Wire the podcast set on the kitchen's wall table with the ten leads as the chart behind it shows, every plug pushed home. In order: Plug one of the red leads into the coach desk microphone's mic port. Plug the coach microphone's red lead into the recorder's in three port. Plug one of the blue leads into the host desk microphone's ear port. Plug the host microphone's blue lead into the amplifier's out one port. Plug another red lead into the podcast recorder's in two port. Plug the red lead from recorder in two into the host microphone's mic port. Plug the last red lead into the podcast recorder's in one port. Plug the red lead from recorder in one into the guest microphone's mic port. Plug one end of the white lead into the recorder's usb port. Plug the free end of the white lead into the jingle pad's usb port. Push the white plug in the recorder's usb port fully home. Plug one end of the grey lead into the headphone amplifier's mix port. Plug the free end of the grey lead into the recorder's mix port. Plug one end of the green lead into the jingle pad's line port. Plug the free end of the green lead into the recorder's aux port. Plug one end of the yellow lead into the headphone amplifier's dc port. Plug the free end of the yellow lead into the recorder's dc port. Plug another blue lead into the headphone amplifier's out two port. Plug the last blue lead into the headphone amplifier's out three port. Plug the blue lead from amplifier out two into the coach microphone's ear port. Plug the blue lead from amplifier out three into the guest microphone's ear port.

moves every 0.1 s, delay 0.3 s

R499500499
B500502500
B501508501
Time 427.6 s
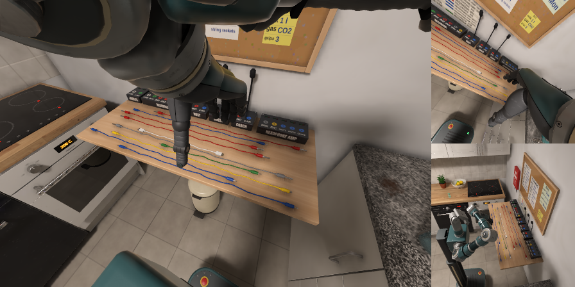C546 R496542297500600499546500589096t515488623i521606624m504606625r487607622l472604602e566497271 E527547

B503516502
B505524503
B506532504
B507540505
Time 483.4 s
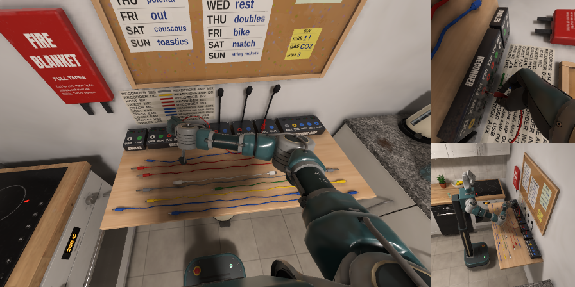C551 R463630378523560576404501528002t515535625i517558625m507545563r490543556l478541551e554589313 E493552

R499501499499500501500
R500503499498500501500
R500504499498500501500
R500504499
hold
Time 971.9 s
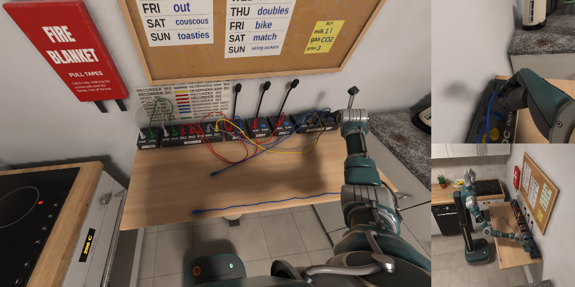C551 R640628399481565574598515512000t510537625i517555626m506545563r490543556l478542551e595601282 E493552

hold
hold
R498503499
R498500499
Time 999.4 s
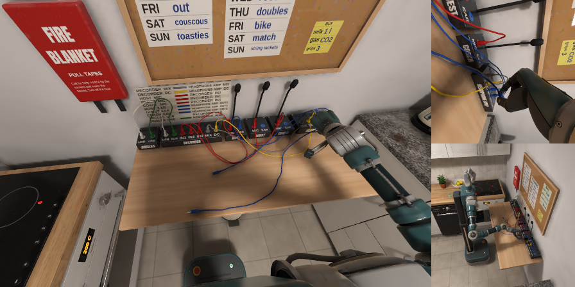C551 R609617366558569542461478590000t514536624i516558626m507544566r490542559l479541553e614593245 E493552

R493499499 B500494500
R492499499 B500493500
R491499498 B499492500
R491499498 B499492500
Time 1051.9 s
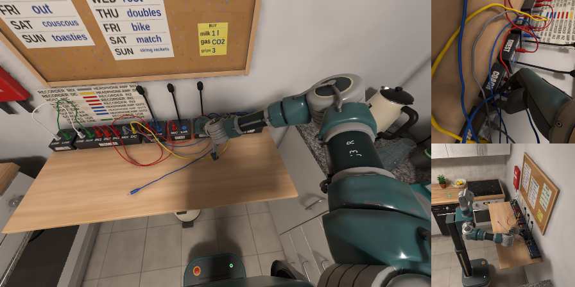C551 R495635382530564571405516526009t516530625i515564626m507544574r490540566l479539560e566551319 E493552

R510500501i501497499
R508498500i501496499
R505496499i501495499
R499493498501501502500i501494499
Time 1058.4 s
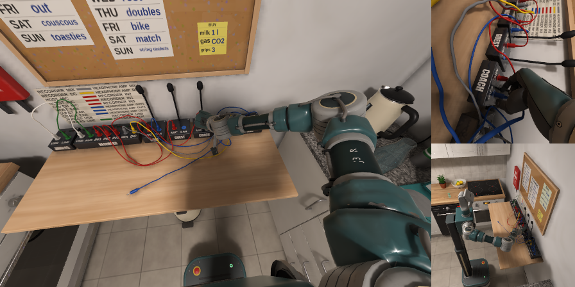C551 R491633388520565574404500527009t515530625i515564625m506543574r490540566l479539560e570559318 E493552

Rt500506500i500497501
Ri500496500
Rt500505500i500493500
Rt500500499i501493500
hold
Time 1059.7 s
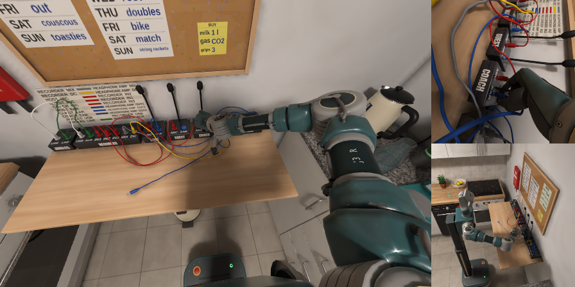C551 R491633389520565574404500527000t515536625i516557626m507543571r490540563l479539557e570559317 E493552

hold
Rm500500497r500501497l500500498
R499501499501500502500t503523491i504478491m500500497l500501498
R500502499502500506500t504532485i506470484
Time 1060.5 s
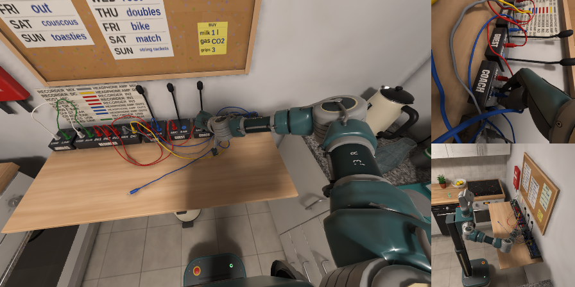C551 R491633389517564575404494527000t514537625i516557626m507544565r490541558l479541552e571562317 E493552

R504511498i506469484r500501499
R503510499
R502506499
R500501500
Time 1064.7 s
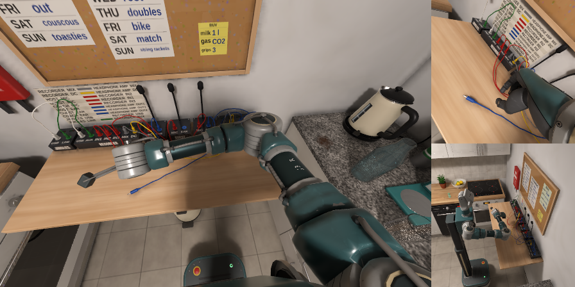C551 R429624316490599498447496585006t515532624i515562625m506544574r490541566l479539560e527580317 E493552

R499513497
hold
R500501499
hold
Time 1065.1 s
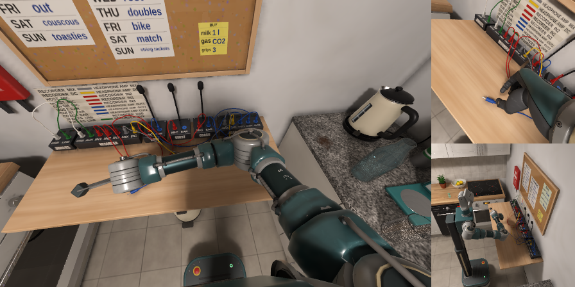C551 R424633311485599492451500587006t515532624i515562625m506544574r490541566l479539560e525586314 E493552

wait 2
R499506498500498500500
R497513496500497500500
R497520495500497500500e500516492
R497521495500498500500e501523488
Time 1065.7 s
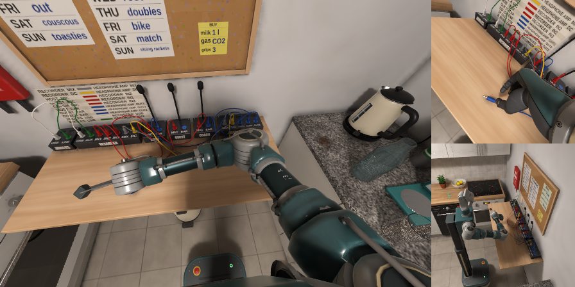C551 R424635311485599492450500587006t515532624i515562625m506544574r490541566l479539560e525586314 E493552

R498518496e502519490
R499513498500499500500e501511494
R500509499e501505497
R500506499
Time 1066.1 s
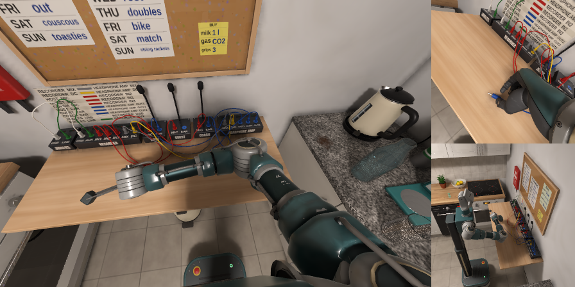C551 R423642309485598491448500585006t515532624i515562625m506544574r490541566l479539560e525592312 E493552

hold
hold
hold
R500501499
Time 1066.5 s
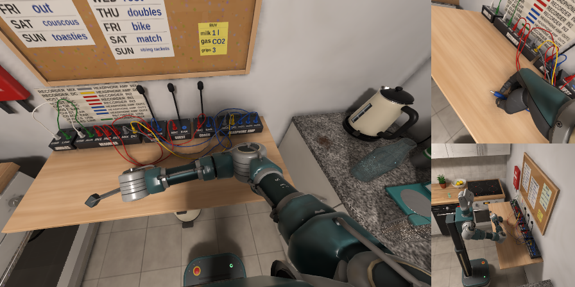C551 R423645309485598491447500585006t515532624i515562625m506544574r490541566l479539560e525595310 E493552

R500502499
R500503499t499499501
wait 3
Rt500503500i500499501
Rt500506500i500497501
Ri501496500
Rt500507500i501493500
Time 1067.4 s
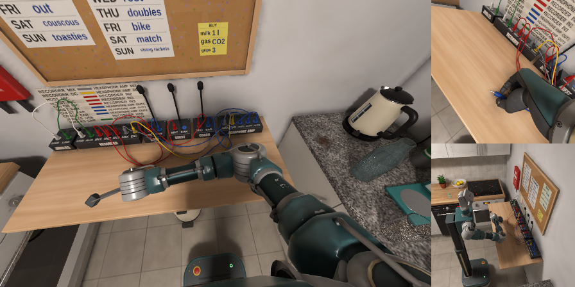C551 R423645310485598490447500585006t515532625i515562625m506544574r490541566l479539560e525595310 E493552

Rt500508499i501494500
Rt500505498i500498499
Rt501509497i501495498m500500499r500500499l500500499
R500504500t501513496i501492496m500500497r500500497l501500497
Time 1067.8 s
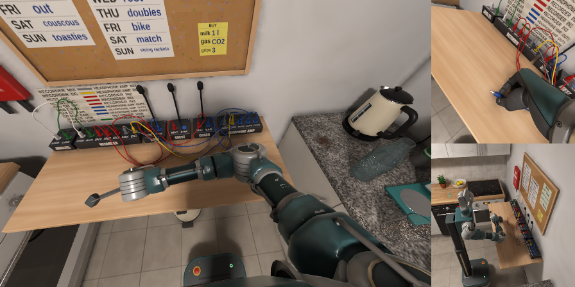C551 R422645310485598490447500585001t515534626i516558627m506544574r490541566l479539560e525595310 E493552

Rt501513496
Ri501492497m500500497r500500497
Rm500500497r500500497l501500497
Rm500500497
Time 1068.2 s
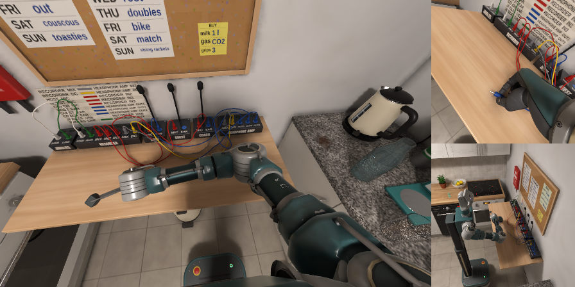C551 R423645309485598490447500585000t515535625i516557625m506544572r490541563l479539558e525595310 E493552

Rm500500497r500500497
Rm500500497r500501497l500500498
R500502500
R500500500m500500497r500501497l500500498
R500496500
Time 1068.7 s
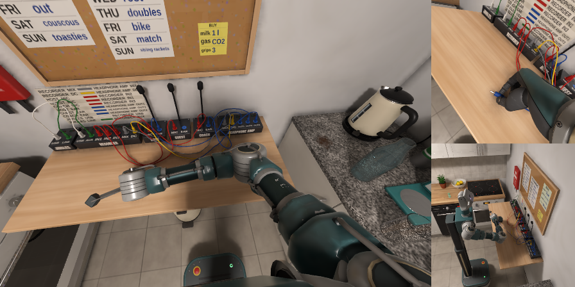C551 R423645309485598490447500585000t515536625i516557625m506544568r490540560l479539555e525595310 E493552

R502490499501502500500
R505480499501503501500t500510497i501492498m500501498r499501499l500501499
R509473499502505501500t501507498i501495499m500500499r499501500
R514470503503507500500m500500501r500501502l500501501e506488508
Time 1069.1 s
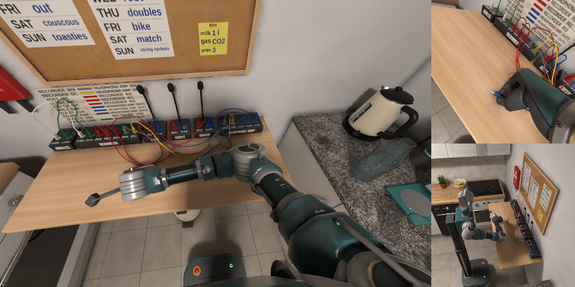C551 R423644310486599491447500585000t515536625i516557625m506544565r490541557l479539553e525594310 E493552

R518472507503509500500m500499503r500500503e509487509
R522479515503510500500i501493498l500500502
R525488522503510500500t501508498i501492497
R528495527503510500500t501509498i501491497r500500499l501500500
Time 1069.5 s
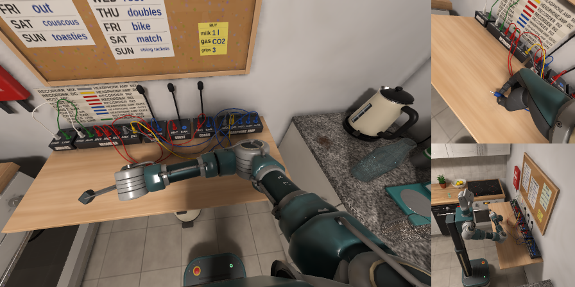C551 R427634311484599495454497589000t515536625i516558626m507544565r490542558l478541553e528591313 E493552

R529498530503510501500t501506498i501494498r500500499
R529500530503510501500r500499500e527496503
R529501531503510500500m500500501l500500501
R529500531504509500500r500500501
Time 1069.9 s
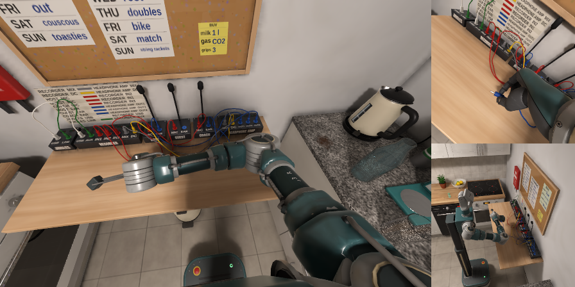C551 R438629320483599501468493594000t515536625i516558626m507544567r490542559l479540554e537589314 E493552

R529500531504509500500
R528500530503510500500
R525499531503510500500e518496500
R519500533503510500500e511495501
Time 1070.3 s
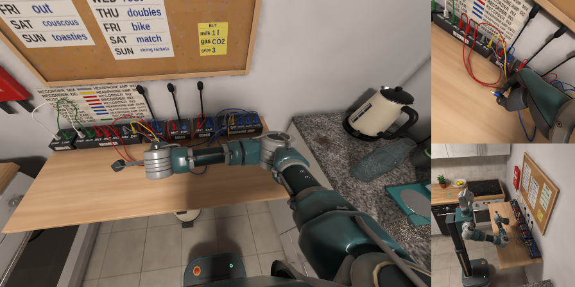C551 R450629334483598508481489597000t515536625i516558626m507544567r490541560l478540554e547588315 E493552

R511500536504510501500e503495502
R503500539504510501500e494497503
R497499540504510500500e486497503
R494499540503510500500e481497503
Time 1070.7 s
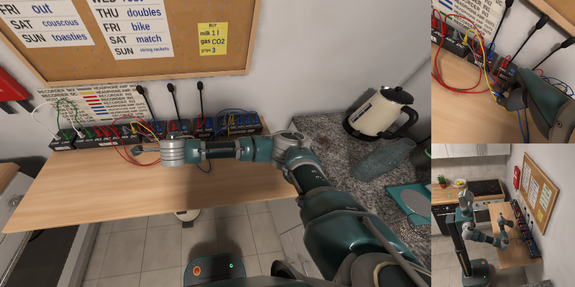C551 R458629345484598513493485599000t515536625i516558626m507544568r490542560l478540554e552587315 E493552

R494500539503509501500t500507499e480497503
R495503535503508501500t501508498i501492497e481499502
R496505528503507500500t501509498m500500499r500500499l500500499e483500500
R497506517t501510497i501491497m500501498r500501498l500500498
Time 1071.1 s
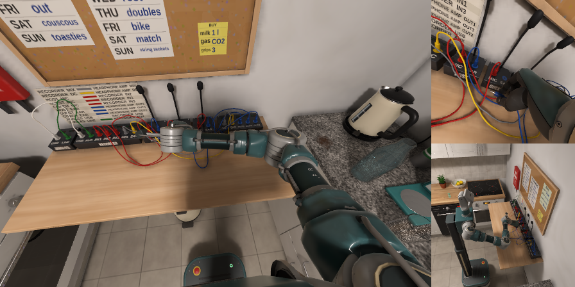C551 R458629364485597521509480598000t515536625i516558626m507544568r490542560l478540554e545585316 E493552

R498506507501502500500t501511497i501490497m500500497l500501498
R499504502501501500500t501508498i501493498m500500498r500501498
Rt500506498i501494498r500499500l501500500
Rm500500501r500499501l501499501
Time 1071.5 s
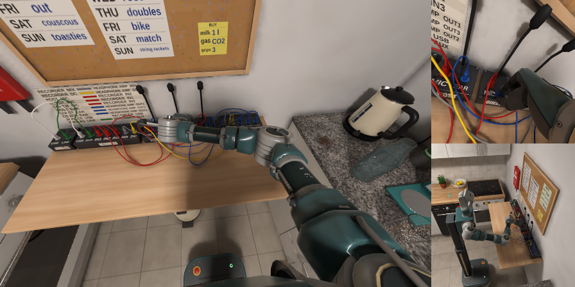C551 R458631375487596524516478596000t515536625i516558625m507544566r490542559l478541553e540586316 E493552

Rm500500502r500499502l501499502
hold
hold
R500504498
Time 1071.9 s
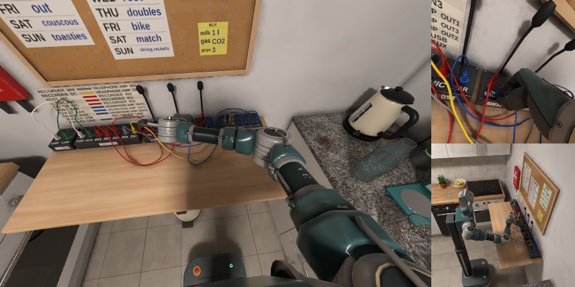C551 R457632376487596525517477596000t515536625i516558625m507544565r490542559l479540553e540586316 E493552

R500508498
R501509498
R500507498500500501500
R500505499500499504500i501495499m500500501r500500501
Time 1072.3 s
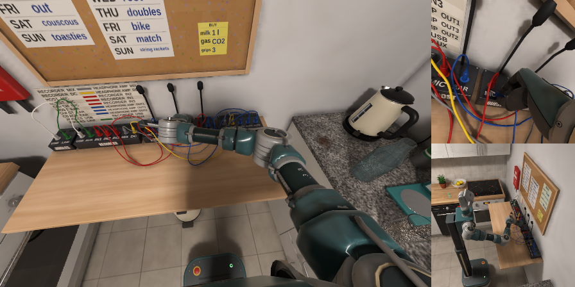C551 R458634376487596525517477596000t515536625i516558625m507544567r490541560l479540554e540587315 E493552

R501506499501498508500t501505499l500500501
R502506499502497513500m500500502
R503506499503496517500
R504506499503495519500t500504499i500495498r500499501e529513491
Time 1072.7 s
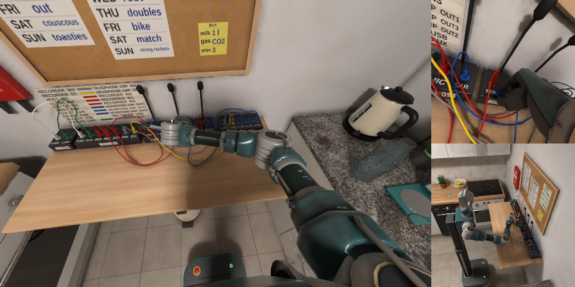C551 R457635376481595526517477596000t515537625i516559626m507544568r490541560l479540555e542589315 E493552

R503506499503495519500e528513489
R503506499503495519500e526515487
R503506499503496520500e523517484
R503506499503496518500i501495499m500499501l500500501
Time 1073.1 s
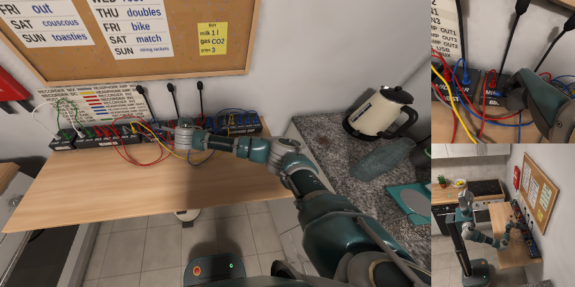C551 R458635376457586528517477596000t515536625i516559626m507544569r490541561l478540555e553593312 E493552

R502506500503496515500
R501505500502498509500
Rt500505499
R499504500500500501500
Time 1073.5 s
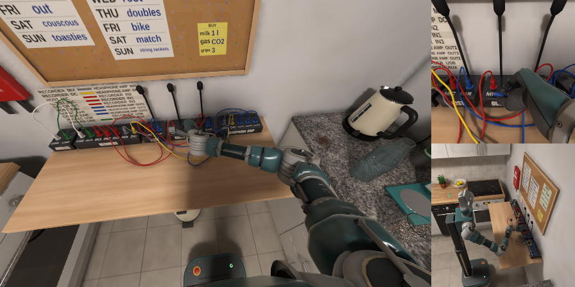C551 R458636376436571528516478596000t515536625i516559626m507543570r490541562l478540556e560599306 E493552

hold
hold
R499501500t500507498i501494498r500500501
R499499499t500511497i501489497m500500499r500501499l501500499
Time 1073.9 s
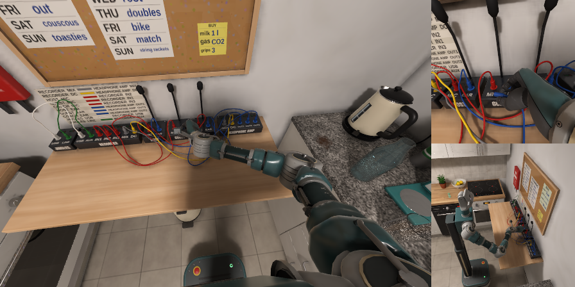C551 R458636376433568528517478596000t516536625i516559626m507543570r490541562l478540556e561601305 E493552

R499494498t501514495i502486495m500500497r500501498l501501498
R500488496r500500497
R500482493502499499500t501514495m500500497r500500497l500500498
R500480490502497497500m500500497l500500498e508488506
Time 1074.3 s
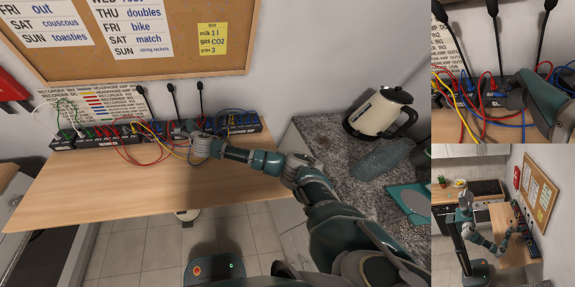C551 R458635375433569527517478596000t515537625i516559626m507543569r490541561l479540555e562600305 E493552

R500482490504495494500t500511497i501491497m500500497r499501497e508484508
R501486491506493490500t501509497i501492497m500501498l500501498
R500489492507491487500t501507498i501493498r500501500l500500499
R499490494508490486500m500501501l500500501
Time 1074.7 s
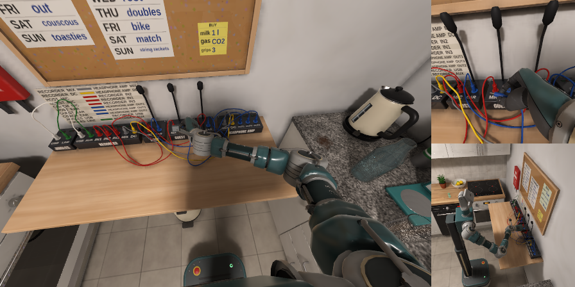C551 R459628372435571527512474596000t515537625i516558626m507543565r490541558l479541553e565596306 E493552

R499490494508490486500r500500502
R499490493508489485500t500508498m500500502
R500490493508489485500
R500491494509489485500e502476510
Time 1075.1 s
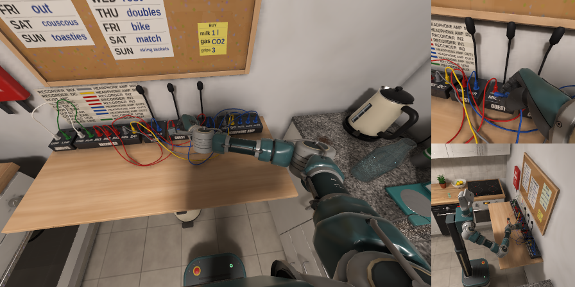C551 R459625370445579528494463593000t515537625i516559626m507545565r490542558l478541553e567589310 E493552

R500492494509490486500e502477509
R500492494508490486500
R501495497508490485500
R501497500508490485500
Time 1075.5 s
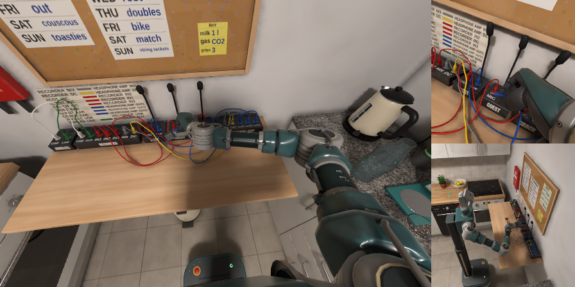C551 R460621368458586530472456585000t515537625i516559626m507544566r490542559l478541553e568580313 E493552

R499499503508489486500
R498500505508489486500
R498501507509490485500
R497501507509490485500e491479507
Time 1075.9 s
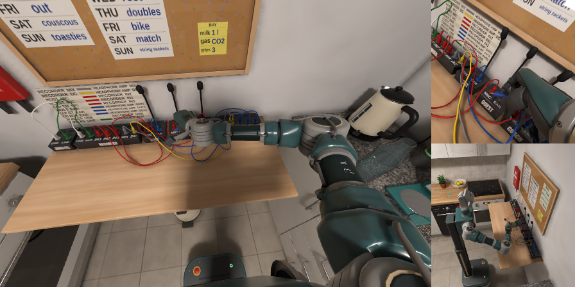C551 R462620368470589534454455576000t515537625i516559626m507544566r490542559l478541553e568574316 E493552

R497501507508490486500e489479507
R497501507508490486500e489481506
R497502506508490486500e487481506
R497502506509489485500
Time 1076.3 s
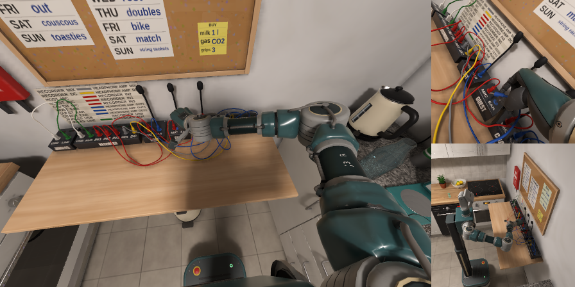C551 R461621371482589542434458562000t515537625i516559626m507544566r490542559l478541553e565567318 E493552

R498502507509490485500
R497502507508490485500
R497502507508490486500
R497502506508489486500
